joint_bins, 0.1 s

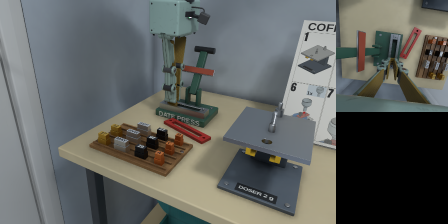R joints 47 59 74 0 47 -47, 685 -694 66, 0 0 -100, -1 100 0, 11. Torso joints 154. Camera 354 -97 324, 45 -79 -42, -86 -51 2

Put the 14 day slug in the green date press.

128 128 128 128 128 128 0 128
